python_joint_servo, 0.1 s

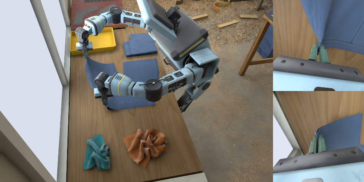R joints 128 45 -101 72 -84 86 -52, 619 -362 122, 3 -1 -100, -98 21 -3, 4. L joints 119 12 -95 62 -89 84 -55, 630 78 78, 3 -1 -100, -97 25 -3, 8. Torso joints 378. Base. Camera 814 970 1198, -28 -60 -75, -91 42 0
right.servo_j([2.229, 0.786, -1.762, 1.250, -1.465, 1.501, -0.904])
right.gripper.move(0.004)
left.servo_j([2.081, 0.212, -1.651, 1.075, -1.554, 1.475, -0.955])
left.gripper.move(0.008)
torso.move(0.378)
base.move(0.000, 0.000, 0.000)

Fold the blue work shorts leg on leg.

right.servo_j([2.279, 0.832, -1.749, 1.352, -1.471, 1.539, -0.847])
right.gripper.move(0.006)
left.servo_j([2.105, 0.256, -1.641, 1.167, -1.555, 1.481, -0.907])
left.gripper.move(0.004)
